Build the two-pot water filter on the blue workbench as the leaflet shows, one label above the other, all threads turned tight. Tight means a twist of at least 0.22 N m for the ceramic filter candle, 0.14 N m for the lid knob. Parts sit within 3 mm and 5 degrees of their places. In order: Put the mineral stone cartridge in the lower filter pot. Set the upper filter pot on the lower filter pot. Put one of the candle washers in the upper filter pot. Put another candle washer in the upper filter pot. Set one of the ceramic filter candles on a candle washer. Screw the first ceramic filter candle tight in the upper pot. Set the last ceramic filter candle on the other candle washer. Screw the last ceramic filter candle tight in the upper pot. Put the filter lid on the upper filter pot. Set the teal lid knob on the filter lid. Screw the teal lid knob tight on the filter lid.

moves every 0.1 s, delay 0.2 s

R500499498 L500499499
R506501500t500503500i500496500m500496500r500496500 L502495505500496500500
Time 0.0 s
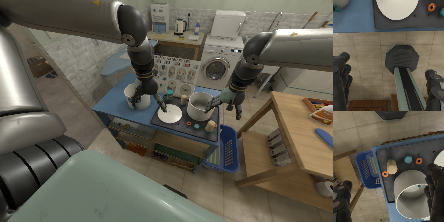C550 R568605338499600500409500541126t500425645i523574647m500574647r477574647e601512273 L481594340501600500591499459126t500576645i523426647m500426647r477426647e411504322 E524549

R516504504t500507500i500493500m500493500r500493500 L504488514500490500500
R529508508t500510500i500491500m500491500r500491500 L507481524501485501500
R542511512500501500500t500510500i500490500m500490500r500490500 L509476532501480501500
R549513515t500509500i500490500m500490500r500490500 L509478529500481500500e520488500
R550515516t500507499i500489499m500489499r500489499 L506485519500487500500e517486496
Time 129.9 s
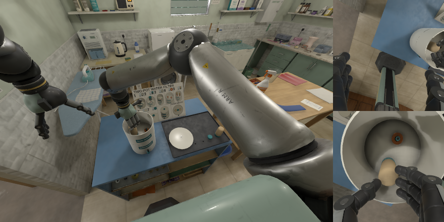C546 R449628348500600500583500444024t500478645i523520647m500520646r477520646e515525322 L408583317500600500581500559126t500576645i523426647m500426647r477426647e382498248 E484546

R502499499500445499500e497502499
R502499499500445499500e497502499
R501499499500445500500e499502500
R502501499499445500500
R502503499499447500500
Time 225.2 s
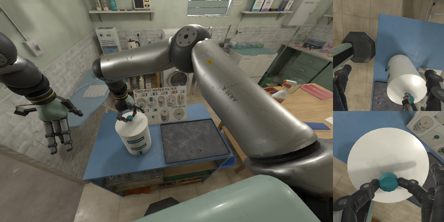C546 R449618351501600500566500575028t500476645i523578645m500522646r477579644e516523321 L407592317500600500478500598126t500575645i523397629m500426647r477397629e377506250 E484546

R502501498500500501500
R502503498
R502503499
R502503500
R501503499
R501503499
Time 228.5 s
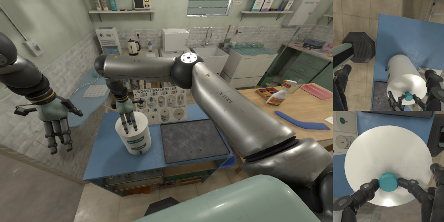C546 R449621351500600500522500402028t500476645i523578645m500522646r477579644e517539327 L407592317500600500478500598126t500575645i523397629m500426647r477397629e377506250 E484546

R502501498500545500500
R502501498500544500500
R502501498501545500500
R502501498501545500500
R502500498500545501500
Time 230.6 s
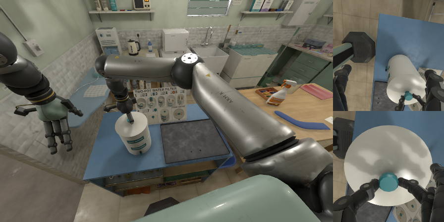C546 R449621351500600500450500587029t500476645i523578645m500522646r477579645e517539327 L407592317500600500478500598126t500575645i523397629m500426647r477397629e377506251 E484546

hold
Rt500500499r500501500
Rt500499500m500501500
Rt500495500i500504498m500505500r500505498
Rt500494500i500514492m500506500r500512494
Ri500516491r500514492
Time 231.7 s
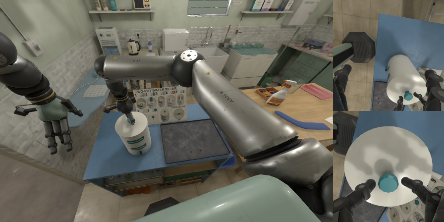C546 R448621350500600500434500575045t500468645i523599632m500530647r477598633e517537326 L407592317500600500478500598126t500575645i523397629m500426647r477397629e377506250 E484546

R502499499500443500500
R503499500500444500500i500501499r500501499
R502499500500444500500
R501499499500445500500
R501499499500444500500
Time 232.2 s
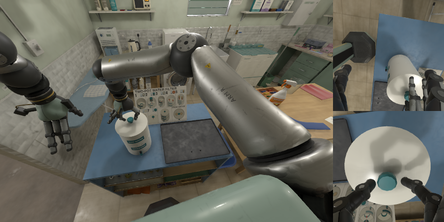C546 R448620351500600500402500478044t500468645i523602629m500530647r477602629e516527323 L408592317500600500478500598126t500575645i523397629m500426647r477397629e377506250 E484546

R502499499500444499500e493486490
R502499499500444499500
R502498499500444500500e495492493
R502499499499444500500e497500498
R502499500500444500500e497503500
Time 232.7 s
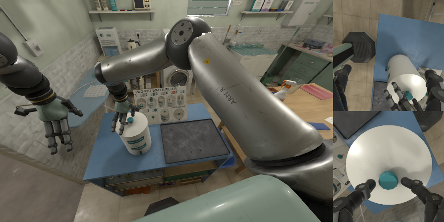C546 R448620351500600500473501404044t500468645i523603629m500530647r477602629e514519318 L407593317500600500478500598126t500575645i523397629m500426647r477397629e377506251 E484546

R502500499500444500500e497502499
R501499499500444500500e497502499
R501499499500443499500e497504500
R501499498500443499500e497503500
R502499498500443500500e498502500
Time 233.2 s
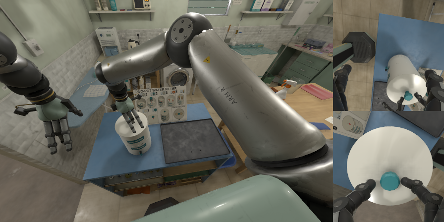C546 R448620351500600500572500430044t500468645i523603629m500530647r477602629e514518317 L407592317500600500478500598126t500575645i523397629m500426647r477397629e377506250 E484546

R502499499500443500500e498502500
R502499500500444500500e497502499
R502499500500444500500e497501499
R502499499500444499500e497504500
R501499498500444499500e497505501
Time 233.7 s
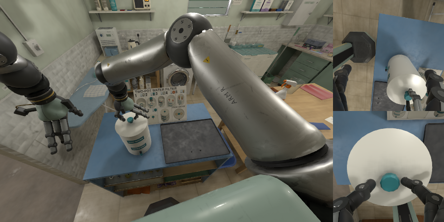C546 R448620351500600500595500531044t500468645i523603629m500530647r477602629e514518317 L407592317500600500478500598126t500575645i523397629m500426647r477397629e377506250 E484546

R501500498500460500500
R502499499500483500500
hold
hold
hold
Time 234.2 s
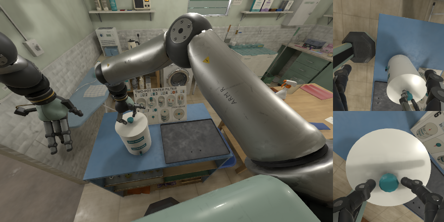C546 R448620351500600501554499584044t500468645i523603629m500530647r477602629e513518317 L407592317500600500478500598126t500575645i523397629m500426647r477397629e377506250 E484546

hold
Rt500502500m500497500
R503499498t500506500m500494500
Rt500509500m500491500
Rt500511500m500490500
R502499499500503500500t500511500m500501500
R502500498500511500500t500507497i500498502m500486495r500498502
R502501499500522501500t500517492i500494505m500468485r500497503
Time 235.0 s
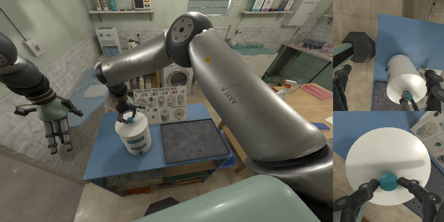C546 R449620350500600500555499584032t500475645i523603629m500524647r477602629e514517317 L407592317500600500478500598126t500575645i523397629m500426647r477397629e377506250 E484546

R502502499500533501500t500526487m500453473r500494505
R502502499500541500500t500527487i500494505r500494505
R502503499500544500500t500528487i500494505m500455475r500494505
R502503498500545500500i500494505r500494505
R502502498500544500500i500493505r500493505
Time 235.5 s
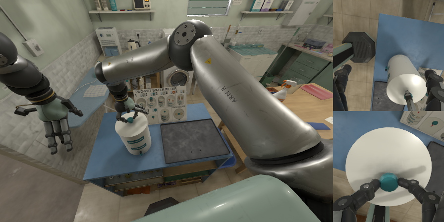C546 R449620350500600500587500549029t500477644i523597634m500523646r477597633e515521320 L407592317500600500478500598126t500575645i523397629m500426647r477397629e377506250 E484546

R502503498500544500500t500528487r500493504
R502503498500544501500r500494504
R502502498500544501500i500498501r500493504
R501502497500544500500i500497502r500493504
R501503497500544500500i500497502r500496502
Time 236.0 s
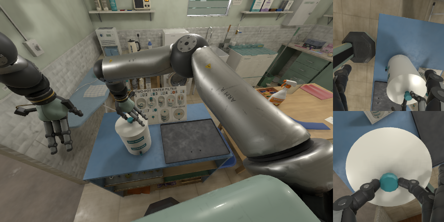C546 R449620351500600500594500467029t500477644i523589640m500523646r477588640e517528324 L407593317500600500478500598126t500575645i523397629m500426647r477397629e377506250 E484546

R501503497500545500500r500497501
R501502497500544500500
R501502497500544500500i500500499r500497501
R501503497501544501500
R500503497501544501500i500499500r500498501
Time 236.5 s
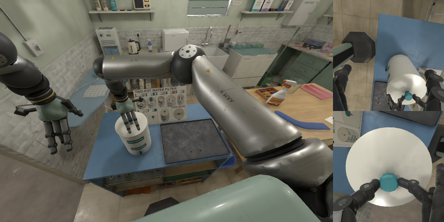C546 R449620351500600500538500407029t500477644i523586642m500523646r477581644e516534325 L407592317500600500478500598126t500575645i523397629m500426647r477397629e377506250 E484546

R500502498500544501500i500495502
R500502498500544500500
R500503498500544500500i500494503
R500502498501544501500
R500502498501545501500
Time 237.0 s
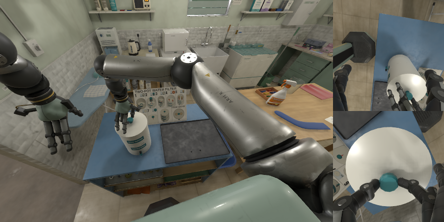C546 R449620351500600500456500410029t500476644i523581643m500523646r477578645e516539327 L407592317500600500478500598126t500575645i523397629m500426647r477397629e376506250 E484546

R500502498500544500500
R500502498500544500500
R500502499501544500500
R501502499501545501500
R501502499500545501500
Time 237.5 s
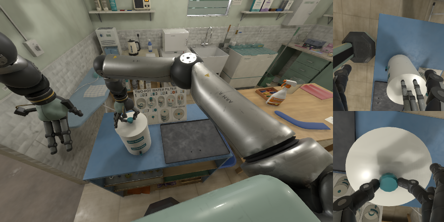C546 R449620350500600500404500473029t500476644i523578645m500522646r477578645e516539327 L407592317500600500478500598126t500575645i523397629m500426647r477397629e377506251 E484546

R501502499500544501500
R501502499500544500500
R501503499500544500500
R501502499500545500500
R501502498500538500500
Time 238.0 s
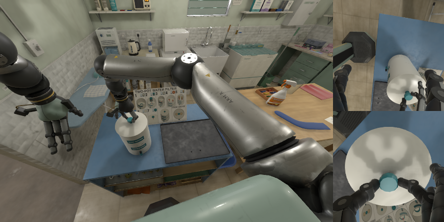C546 R449620351500600500416500554029t500476644i523578645m500522646r477578645e517539327 L407592317500600500478500598126t500575645i523397629m500426647r477397629e377506251 E484546

R501502499500520500500
hold
hold
R502499499500500500500t500525489m500462481
Rt500511497m500483495
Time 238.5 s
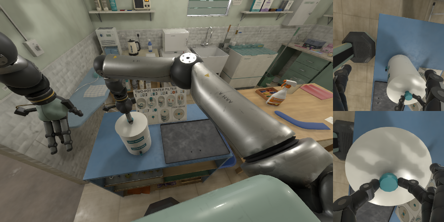C546 R449620351500600500454500589029t500476644i523578645m500522646r477578645e517539327 L407592317500600500478500598126t500575645i523397629m500426647r477397629e377506251 E484546

Rt500499500m500499500
Rm500501500
hold
Rt500500499
Rt500498500m500501500
Rt500495500i500506497m500504500r500506497
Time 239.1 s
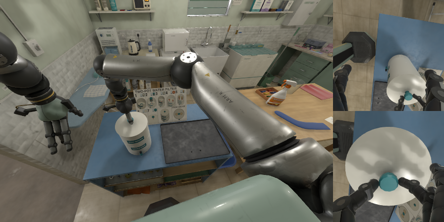C546 R449620350500600500454500589034t500473644i523578645m500525646r477578645e517538326 L407592317500600500478500598126t500575645i523397629m500426647r477397629e377506250 E484546

Rt500494500i500514492m500506500r500514492
Rt500496500i500516490m500504500r500516491
R501499499500498500500i500513491r500515490
R501499498501480501500i500510493r500511492e498488497
R502499498501457501500i500507495r500508494e500480496
R503498498500445500500i500505496
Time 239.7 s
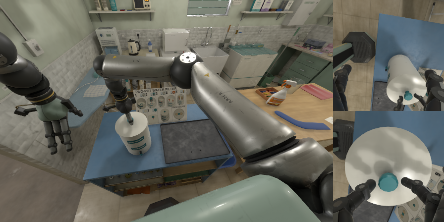C546 R448620350500600500450500586044t500468644i523594635m500530646r477596635e517538326 L407592317500600500478500598126t500575645i523397629m500426647r477397629e377506250 E484546

R502499498500443499500i500504497
R502499499500444500500r500502498
R501499499499443500500t500500501e496486493
R502499499500442499500
R502499499500442499500
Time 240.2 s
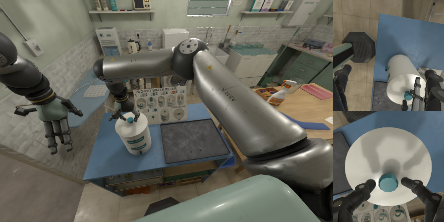C546 R449620350499600500400499502044t500468644i523602629m500530646r477601631e517530324 L407593317500600500478500598126t500575645i523397629m500426647r477397629e377506250 E484546

R502499499500443500500
R501498499500444500500e495486491
R502499499500443500500
R502499500500443500500
R502499499500444499500e494494493
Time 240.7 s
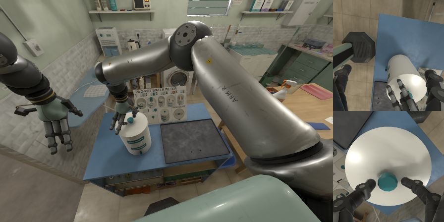C546 R449620350500600500453500412044t500468645i523602629m500530646r477601631e515521320 L407593317500600500478500598126t500575645i523397629m500426647r477397629e377506250 E484546

R501499499500442499500e495498495
R501499499500443500500e498503500
R502499499500443500500e499503501
R502499499500443500500e498502500
R502499499500443499500e497502499
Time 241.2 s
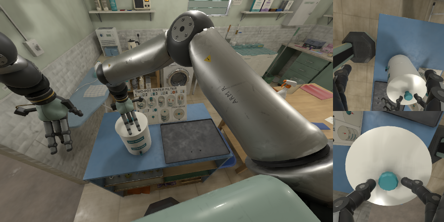C546 R449620350500600500556500417044t500468645i523602629m500530646r477601631e514517317 L407592317500600500478500598126t500575645i523397629m500426647r477397629e377506251 E484546

R502499499500443499500e497502499
R501500499500443500500e498502500
R501500499500443500500e498503500
R502499499500443499500e498503500
R502499499500443499500e498503500
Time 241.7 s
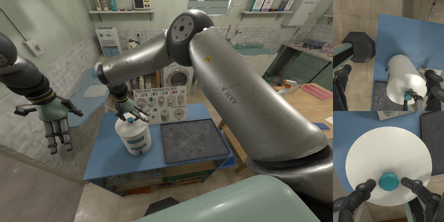C546 R449620350500600500599500511044t500468645i523602629m500530646r477601631e514517317 L407592317500600500478500598126t500575645i523397629m500426647r477397629e377506250 E484546

R501499499500444500500e498502500
R502499499500463500500
R502499499500485500500e499503501
hold
hold
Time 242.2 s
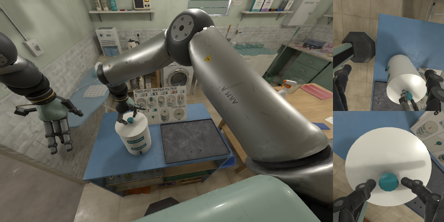C546 R449620350500600501555500584044t500468645i523602629m500530646r477601631e514516317 L407592317500600500478500598126t500575645i523397629m500426647r477397629e377506250 E484546

Rt500501500m500499500r500502498
Rt500505500m500496500
Rt500508500m500493500
Rt500511500m500490500
Rt500512500m500489500
Rt500505498m500492498r500502498
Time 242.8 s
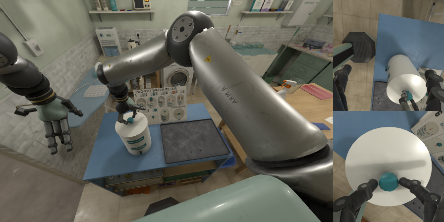C546 R449621350500600500554500584035t500473645i523602629m500525646r477600631e514517317 L407593317500600500478500598126t500575645i523397629m500426647r477397629e377506250 E484546

R502500499t500516493i500497502m500474489r500499500
R502501499t500526487i500494505m500459478r500496503
R502502499t500529485i500494505m500457474r500495504
R502502499t500531485i500494505m500456474r500496503
R502502499i500494505r500497502
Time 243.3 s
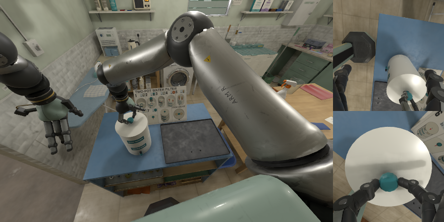C546 R449621350500600500554500584029t500477645i523598633m500523646r477595636e514517317 L407593317500600500478500598126t500575645i523397629m500426647r477397629e377506250 E484546

Ri500493505m500456475r500498501
R502503499i500494504r500499500
hold
R502502499i500496502r500503498
Ri500496502
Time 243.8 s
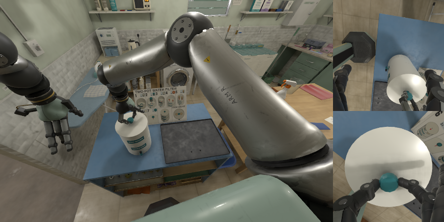C546 R449621350500600501555500584028t500477644i523589640m500523646r477585642e514517318 L407593317500600500478500598126t500575645i523397629m500426647r477397629e377506251 E484546

R502502499500501500500i500496502
R502502499500508500500i500495502
R502503499500518500500
R502502499500529500500i500495502
R502502499500539501500
R502503499500544501500
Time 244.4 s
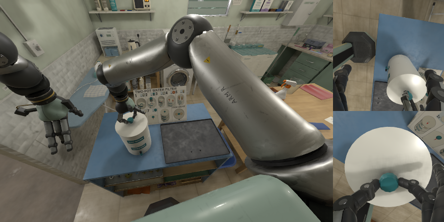C546 R449621350500600501569499572028t500477644i523581643m500523646r477586642e514518318 L407593317500600500478500598126t500575645i523397629m500426647r477397629e377506251 E484546

R502502499500544501500
R502502499500545500500
R502503498499545500500
R502502498500545501500
R502502498500545501500
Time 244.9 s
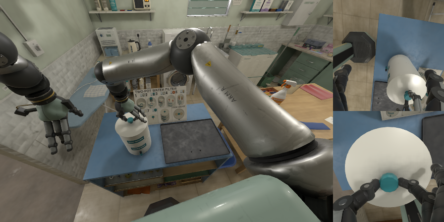C546 R449621351500600501600500499028t500477644i523579644m500523646r477586642e516524322 L407593317500600500478500598126t500575645i523397629m500426647r477397629e377506251 E484546

R502503498500545501500
R502502498500545501500
R502502498500545501500
R501503498500545500500
R501503498500545500500
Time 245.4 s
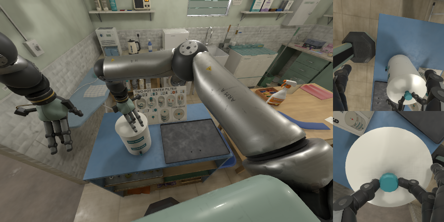C546 R449621351500600501566501425028t500477644i523579644m500523646r477586642e517531325 L407593317500600500478500598126t500575645i523397629m500426647r477397629e377506250 E484546

R501502497500545501500
R501502497500545501500
R501502498500545501500
R501503497501545501500
R501502497501545500500
